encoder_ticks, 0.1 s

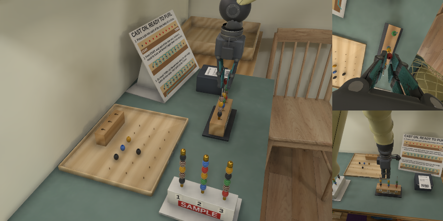R joints 154 13 -3 119 -18 -35 -89, 630 -321 987, 0 0 -100, -100 -9 0, 15. Torso joints 602. Base. Camera 454 513 1443, 35 -75 -57, -91 -42 0
3800,2199,2011,3400,1840,1647,1034,15,602,0,0,2048

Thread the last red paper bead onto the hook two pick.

3781,2199,2010,3404,1835,1671,1038,9,602,0,0,2048
